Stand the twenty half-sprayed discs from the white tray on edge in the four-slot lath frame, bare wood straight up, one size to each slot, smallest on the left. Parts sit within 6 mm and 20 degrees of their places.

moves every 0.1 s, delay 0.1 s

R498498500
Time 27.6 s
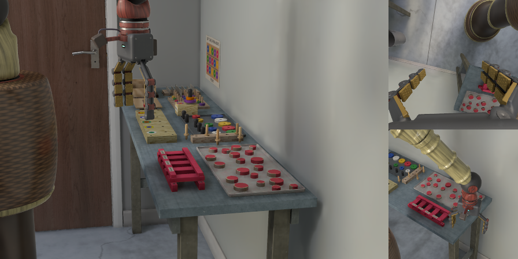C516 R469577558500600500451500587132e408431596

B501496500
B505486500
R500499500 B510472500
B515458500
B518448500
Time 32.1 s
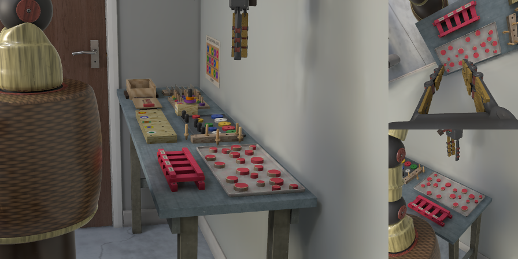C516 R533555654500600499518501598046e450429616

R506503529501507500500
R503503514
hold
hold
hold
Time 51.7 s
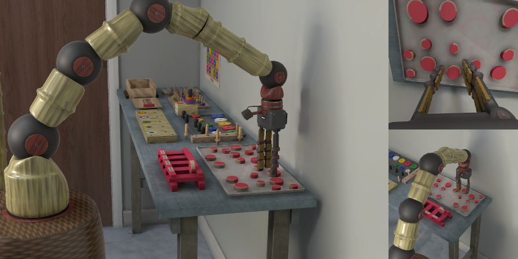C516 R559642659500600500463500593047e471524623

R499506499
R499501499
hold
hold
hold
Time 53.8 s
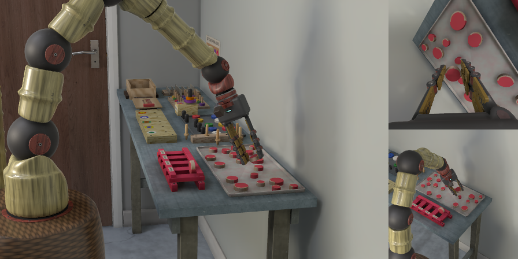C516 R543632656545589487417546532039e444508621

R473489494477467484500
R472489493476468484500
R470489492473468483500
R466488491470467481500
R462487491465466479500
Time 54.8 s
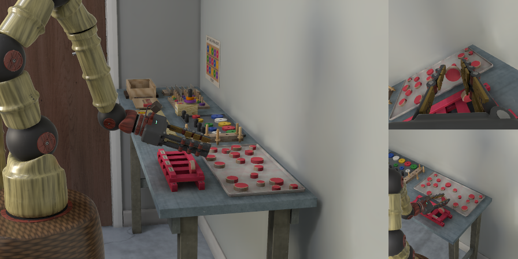C516 R505622648596526506499526404039e412508610

R463503490463484476500
R473510492474490481500
R486515494486496489500
R495516496494499495500
R500510498
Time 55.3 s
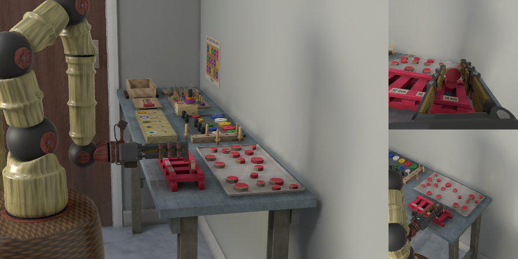C516 R491626645598501520520476405039e419520624

hold
hold
hold
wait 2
R501499498
hold
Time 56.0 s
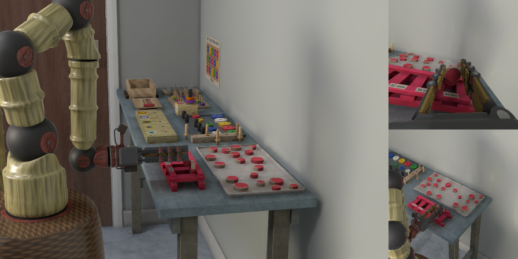C516 R491628645598501520520475405039e421524627

hold
R500498499
hold
R500499499
R500504499
R501508499
R502511499
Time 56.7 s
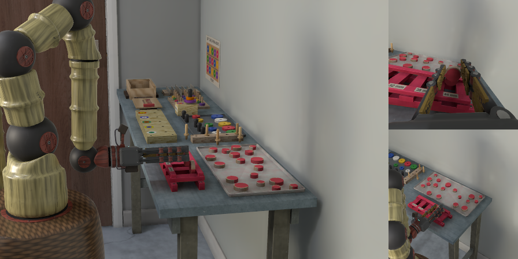C516 R491629645598501520520475405039e422524627

R501511499
R501509499
R500507499
R501503499
R501500499500500500510
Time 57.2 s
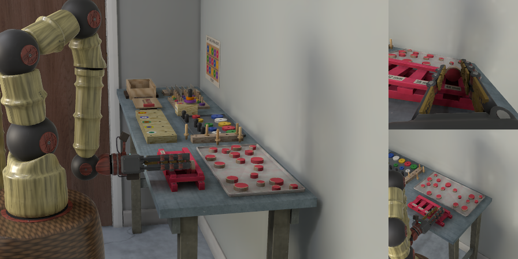C516 R492635645598501520520475405039e425530632

R501499499500500500507
hold
hold
hold
hold
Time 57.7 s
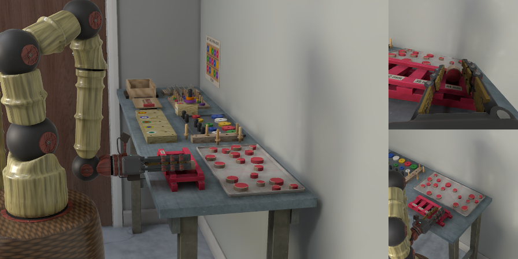C516 R493635645598501520520475405046e426530632

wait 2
R500493498
R500486499500500501500
R504480506501500504500
R509478516502501507500
R520481531504503514500
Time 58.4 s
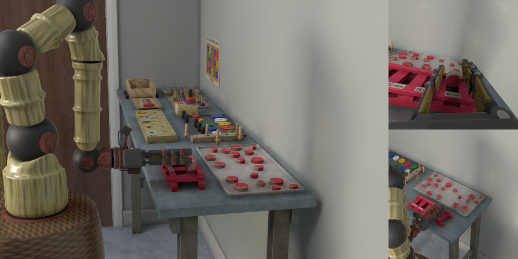C516 R494630647598504520520476405046e423525628

R528487545506505520495
R533492555507506524500
R533497558507507526500
R534500558507508528500
R533502556508509529500
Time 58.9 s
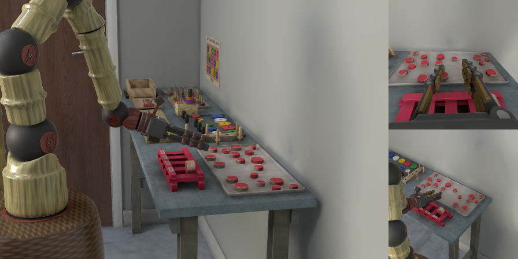C516 R509626672592538511515493401043e417509622

R530503550508510528500
R526504542507510525500
R522504535507510522500
R519504530506511520500
R518504528506511520500
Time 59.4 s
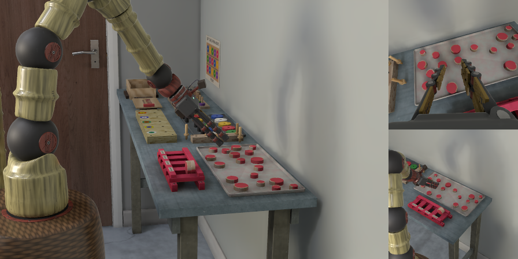C516 R523629695568573503496508400041e428506632

R517505527506512520500
R519506527506514522500
R519508529506517524500
R520509530507518525500
R519510529506519524500
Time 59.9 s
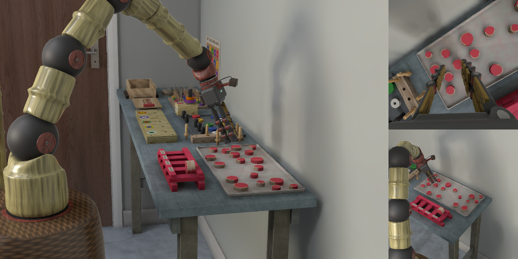C516 R534632711536593497466510406041e444513643

R516509524506518522500
R513510520505516519500
R510510513504512514500
R506509508502509510500
R502505503501505505500
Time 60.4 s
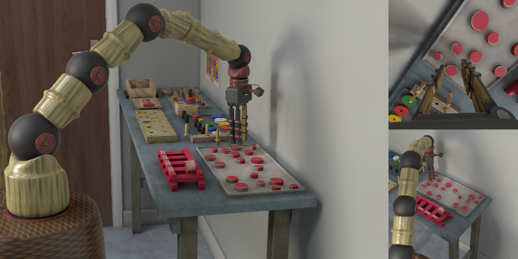C516 R541638722503600499440501420041e464534654

hold
hold
hold
hold
hold
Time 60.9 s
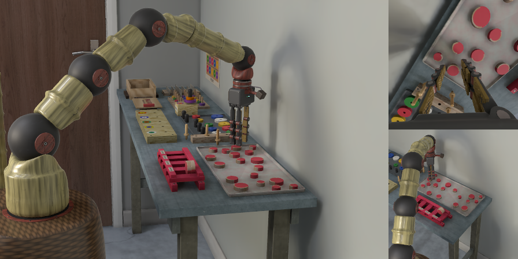C516 R542639723500600500438500421041e467537655

R500504499
R500509498
R500513498
R500511499500500500492
R499506499
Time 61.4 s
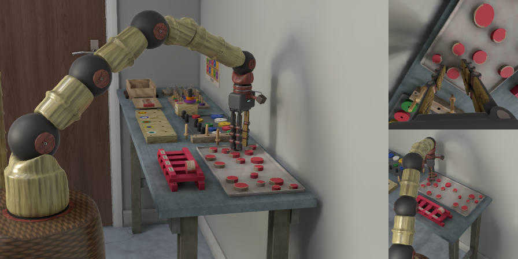C516 R542644723500600500438500421041e468539655

hold
hold
hold
hold
R500498499500500500492
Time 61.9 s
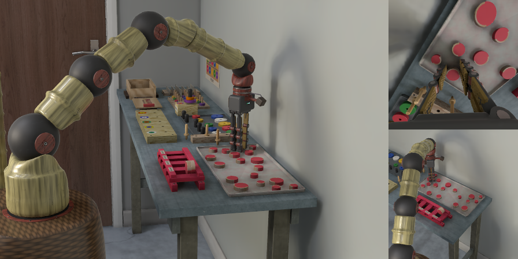C516 R542645723500600500438500421034e468539656

hold
hold
hold
R499498498501500500504
hold
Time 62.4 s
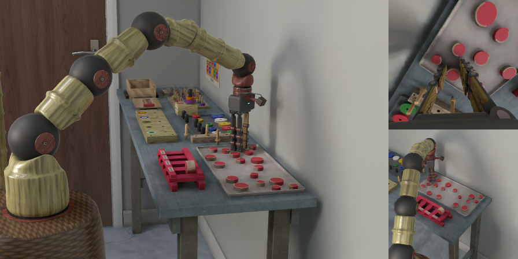C516 R542645723500600500438500421033e468540656

hold
hold
hold
R500498499
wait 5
R498498498
hold
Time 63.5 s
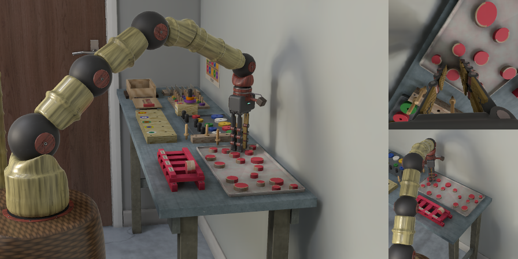C516 R542645723500600500438500421033e468539656

hold
hold
R500498499
R500497499
R500491499
R499486498500500499500
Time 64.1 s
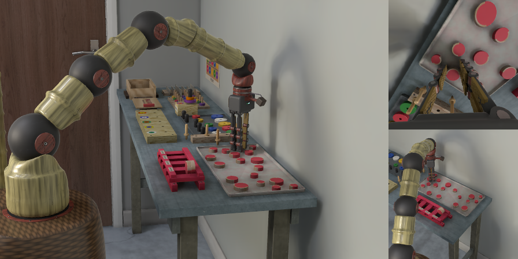C516 R542645723500600500438500421033e468539656

R495483495499496496500
R491484490499492491500
R486485484498487485500
R482485479497483480500
R479487476495481477500
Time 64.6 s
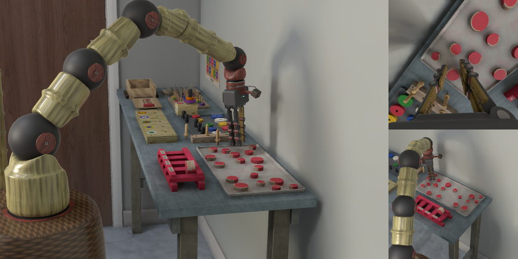C516 R539638719511599499447506416033e460529652

R478488474495481476500
R479490474494482477500
R479491475495484478500
R481492476495486479500
R481493478495488481500
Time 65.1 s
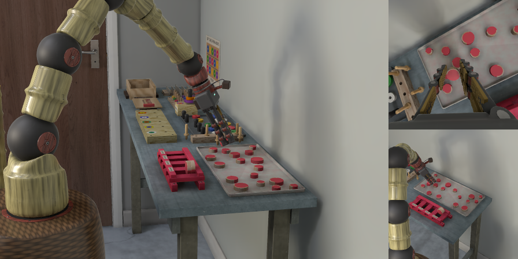C516 R528633707550587502481513403033e439511641

R482493478495489482500
R482493476495490481500
R479493472495490479500
R475492468494489476500
R470491462493489473500e481505491
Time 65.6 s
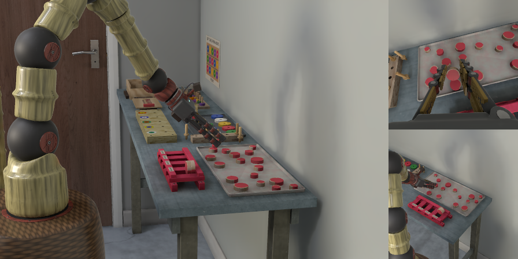C516 R519630695575566508505507400033e426507632

R466491456493490471500
R464493453493492470500
R464494452494494471500
R466496454495495474500
R470498458496497478500
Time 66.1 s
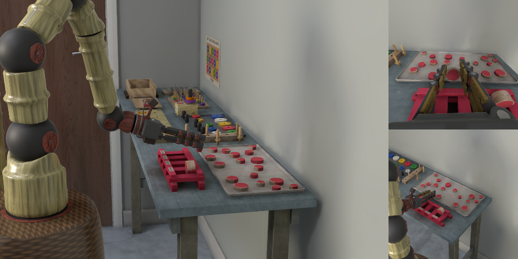C516 R501627674595525517521489403033e418512629

R477502467497499484500
R485505477498500489500
R493504488
hold
R500499498500501499500
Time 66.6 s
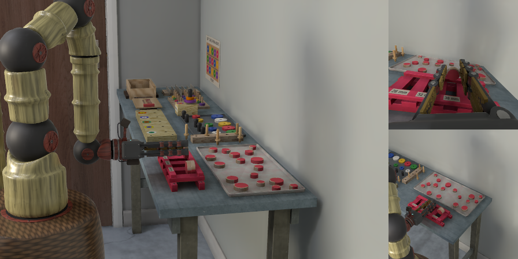C516 R491629660598502521521479404033e420523638

hold
hold
R500498499
hold
R501501498
R502506498501500500500
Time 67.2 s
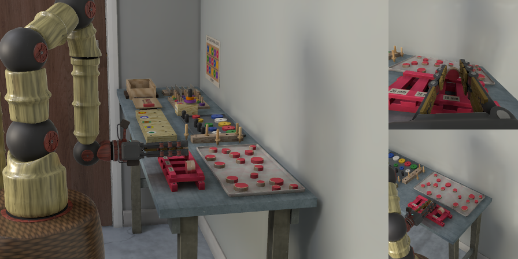C516 R491629660598501520520479404033e420524639

R503510499
R502511499
R501510499
R500507499
R501504499
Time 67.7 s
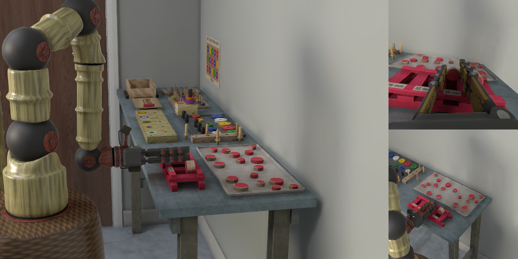C516 R492634660598501520520480404033e423529643

R501501498500500501500
R502500499500500501510
R501499499500500500508
R500499499
hold
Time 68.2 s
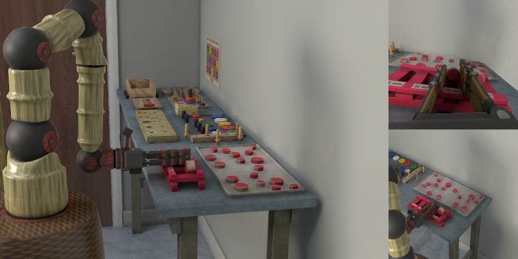C516 R493636660598501520520480404033e424530644

hold
hold
hold
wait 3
R499493499
R500486498501500501500
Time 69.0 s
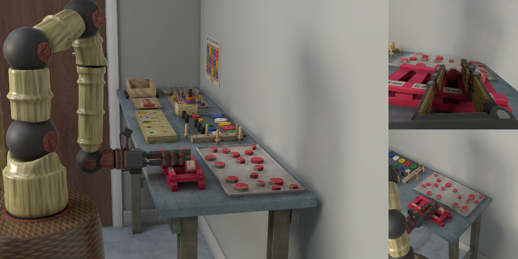C516 R493636660598501520520480404041e424530644

R505479495503502504500
R511476490506504509500
R521481483511509518500
R530488477515515525506
R534495475518519529500
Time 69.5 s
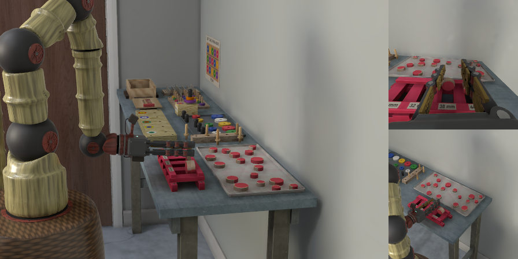C516 R497627656598513515516490402041e419516629

R533500475520522531500
R531503476522525531500
R529504478522527530500
R525505482519526527500
R522504486517524523500
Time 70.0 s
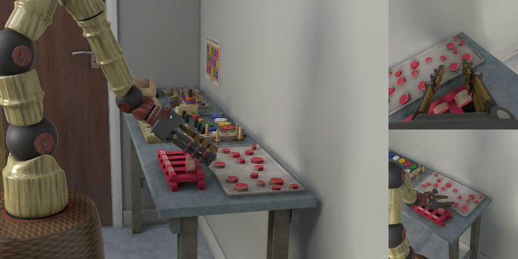C516 R514628644580560491473523407047e415500610

R518504488515522519500
R515505488513521517500
R514505488512521516500
R514506488512523516500
R515507487513526518500
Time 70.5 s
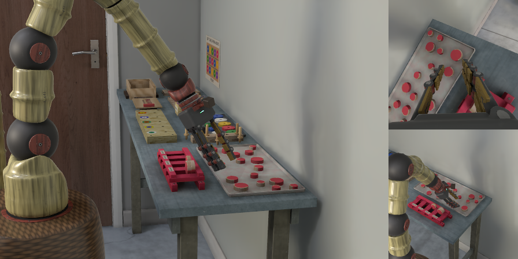C516 R523631639549586485431528433047e426497611

R516509487515529520500
R518510487516531520500
R517512487515531520500
R513512489512526516500
R509512492509520512500
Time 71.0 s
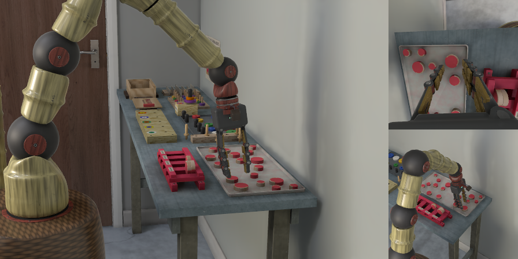C516 R533636632511599493402510482047e446503610

R503506496505511506500
hold
R498498500
hold
hold
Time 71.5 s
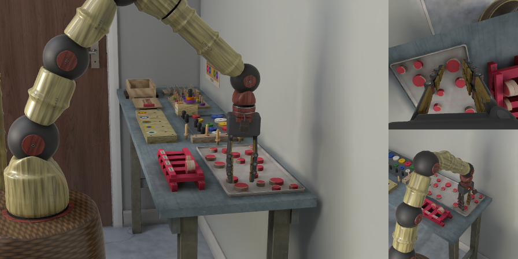C516 R535639630499600501400499501047e454506608

hold
R500499501
hold
R499499501
hold
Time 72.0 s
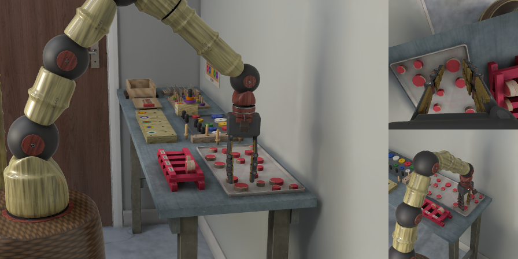C516 R535640630500600500400500501047e454507609

hold
hold
R499501499500488500500
R500503499499477500500
R500505499499479500500
R499505500500489500500
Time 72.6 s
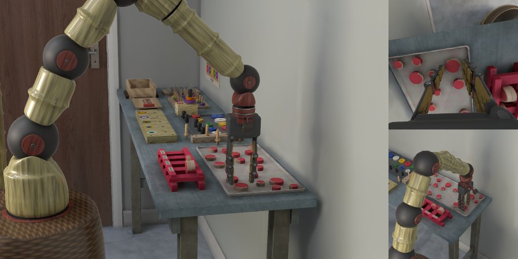C516 R535641630499600500401499485047e455507609

R498507499
R499508499500499500500
R502506500
R506501502
R508498502
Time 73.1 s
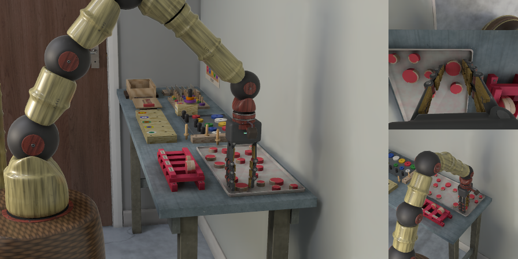C516 R536645630499600499403499475047e457509609

R507498502500501499500
R503498499500507499500
R499498495500515500500
R497498492500526500500
R496499491500532500500
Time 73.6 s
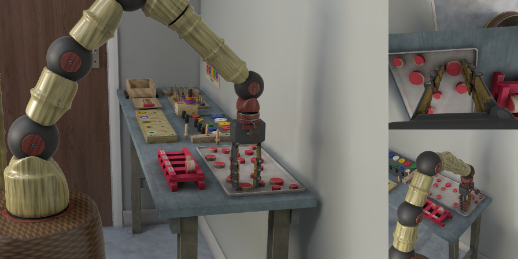C516 R539644630500600499401500485047e459510610

R496499492500529500500
R496498494500521500500
R498498496500512499500
hold
hold
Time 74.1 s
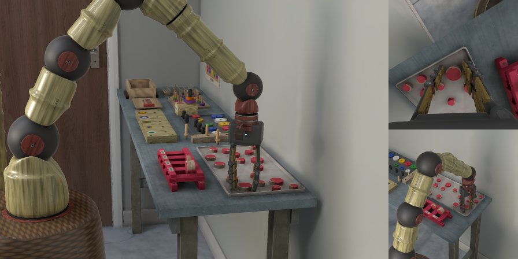C516 R537645627500600500404500527047e458509608

hold
R498498500500502501500
R497498500500504501500
hold
R498499500500501499492
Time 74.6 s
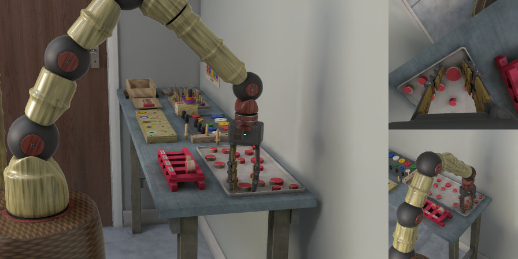C516 R537645627499600500405499531047e458509608

hold
hold
hold
hold
R499498499
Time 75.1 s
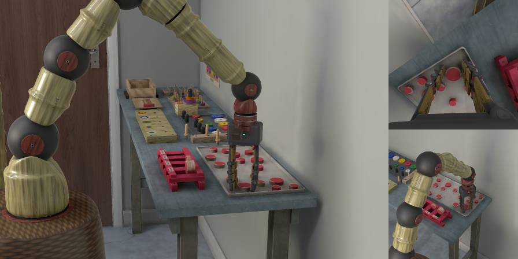C516 R537645627500600499405500531041e457509608

R499498499500500500490
R499498499500500500490
R499499500500500500490
hold
hold
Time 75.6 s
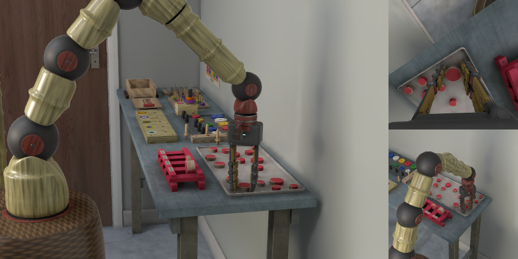C516 R537645627500600499405500531039e457509608

hold
R499492500
R498485500499499499500
R494481502496492495500
R489481504492482490500
R483481507487471484500
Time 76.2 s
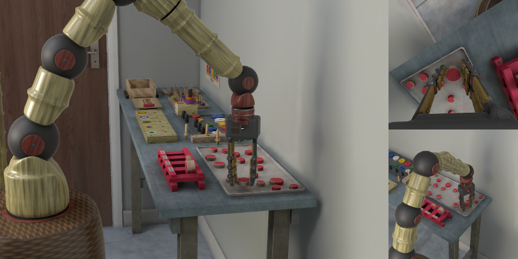C516 R535640627504600496403505524039e454506608

R478481508484465481500
R477484508483465481500
R479486508484468482500
R482490506485472484500
R483491505485475485500
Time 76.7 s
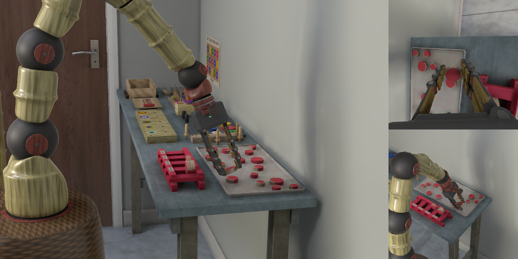C516 R525632631541589483413533463039e431498609

R483490505485477485500
R482490505485477485500
R480490505484476484500e478502496
R477489506481474482500
R473488509477472478500
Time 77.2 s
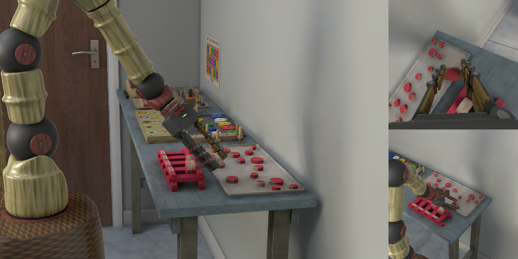C516 R515628634570569485448536423039e416497607

R469487511474470474500
R465487512473471473500
R464488512473473472500
R464491512473476472500
R466495512475479472500
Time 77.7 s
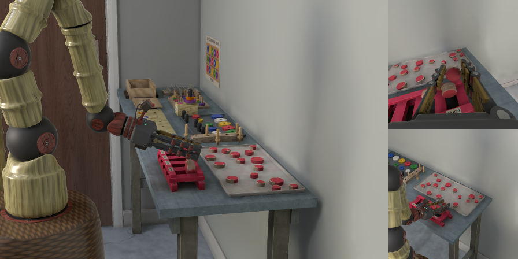C516 R499622640596527505503505400039e412503610

R473502509481485477500
R481510505487490483500
R490515501493495491500
R496516499497499496500
R500510498
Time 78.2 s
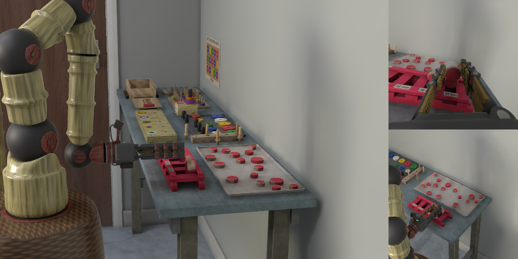C516 R488627644598502521521476405039e421520631

Re495506489
hold
Re494500487
R500499499e497500493
Re498500495
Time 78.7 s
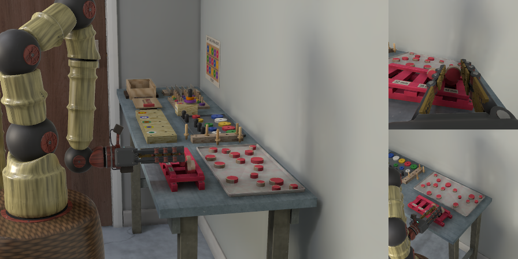C516 R488629644598501521520476405039e422524631

hold
R500499499
R501504499
R502508499
R502511498
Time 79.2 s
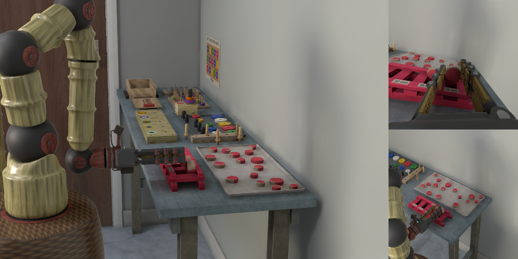C516 R488630644598501520520476405039e421524631

R501511499
R500510499
R500506500
R502503499
R503501499500500500510
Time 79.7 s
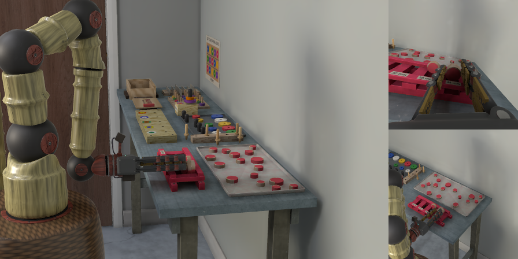C516 R489635644598501520520476405039e425530635

R503500499500500500507
hold
hold
R499498499
hold
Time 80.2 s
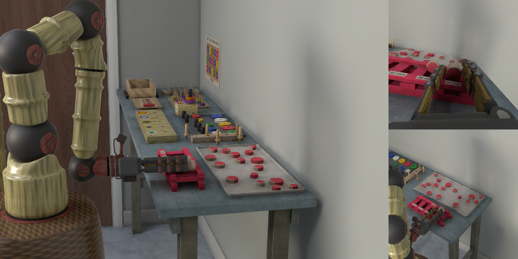C516 R490636644598501520520476405046e426531635

hold
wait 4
R500498498
hold
hold
hold
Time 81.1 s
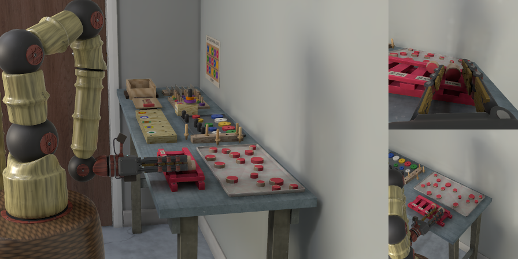C516 R490635644598501520520476405046e426531635

R499493499
R501487498501500501500
R507484497504503505500
R516486496508507511500
R528489496514512518500
R539493493520518524484
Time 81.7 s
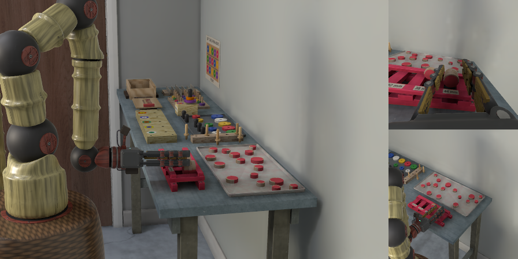C516 R493631644598507517518482403046e422521628

R545496492524522527500
R547499492526525528500
R545501492527528528500
R543502493526529528500
R537502495524528525500
